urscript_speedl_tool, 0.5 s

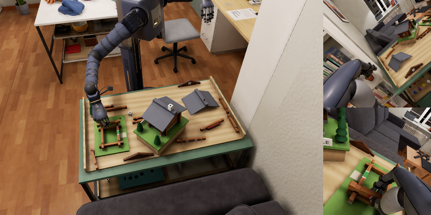R -316 1055 836, 21 98 2, 22 -3 -97, 7, tips 15 35 124, 23 56 125, 6 57 125, -10 43 56, -22 41 51. L 287 765 1513, 2 97 -26, -8 26 96, 96, tips 15 12 123, 21 -106 124, 4 -106 125, -13 -107 122, -28 -104 102. Base. Camera 1144, 0 74 67, 100 1 0

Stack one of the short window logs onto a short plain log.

speedl(in_tool([-0.003, 0.002, 0.016, -0.04, 0.01, 0.10]), a=5) # right
rq_move(255) # right
set_thumb([0.000, 0.000, 0.000]) # right
set_index([0.000, 0.000, 0.000]) # right
set_middle([0.000, 0.000, 0.000]) # right
set_ring([0.000, 0.000, 0.000]) # right
set_little([0.000, 0.000, 0.000]) # right
speedl(in_tool([0.000, 0.000, 0.000, 0.00, 0.00, 0.00]), a=5) # left
rq_move(0) # left
set_thumb([0.000, 0.000, 0.000]) # left
set_index([0.000, 0.000, 0.000]) # left
set_middle([0.000, 0.000, 0.000]) # left
set_ring([0.000, 0.000, 0.000]) # left
set_little([0.000, 0.000, 0.000]) # left
set_base([0.000, 0.000, 0.000])
